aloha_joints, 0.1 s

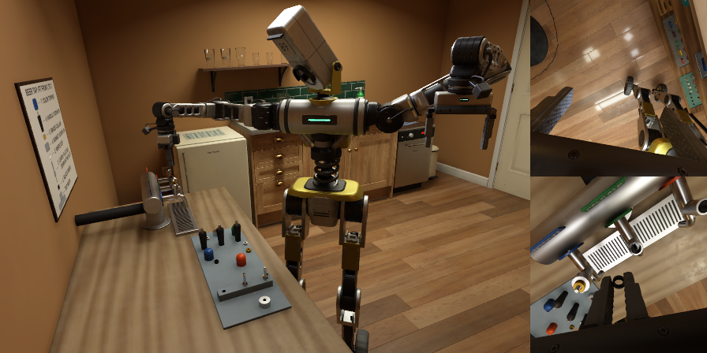R joints 92 124 -83 107 -88 98 -127, 168 -580 265, 0 1 -100, -94 -35 -1, 14. L joints 1 118 19 108 123 -98 26, 330 374 423, 0 0 -100, 0 -100 0, 110. Torso joints 481. Base. Camera 1220 206 641, -88 -33 -34, -33 94 -5
[0.012, 2.065, 0.336, 1.893, 2.155, -1.707, 0.446, 1.00, 1.611, 2.164, -1.457, 1.871, -1.542, 1.715, -2.223, 0.13, 0.481, 0.000, 0.000, 0.000]

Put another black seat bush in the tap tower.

[0.011, 2.066, 0.336, 1.892, 2.154, -1.706, 0.446, 1.00, 1.595, 2.188, -1.480, 1.792, -1.562, 1.683, -2.276, 0.09, 0.481, 0.000, 0.000, 0.000]
